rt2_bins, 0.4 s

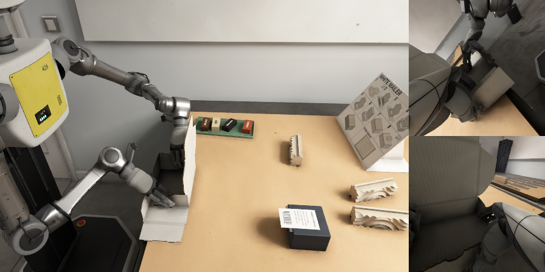R 494 -47 17, 39 34 -85, 73 -67 7, 104, tips 8 -20 128, 27 117 132, 5 129 128, -7 120 128. L 540 112 36, 18 -13 -98, 8 99 -11, 25, tips 15 -31 133, 24 -72 134, 6 -71 134, -12 -72 131. Base. Camera 737 -811 805, -9 82 -56, 100 9 -2

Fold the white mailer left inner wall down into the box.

0 128 128 128 128 128 128 0 128 128 128 128 128 128 128 128 128 128 128 128 129 131 127 138 132 120 254 128 123 126 128 131 127 128 130 127 128 131 128 128 128 128
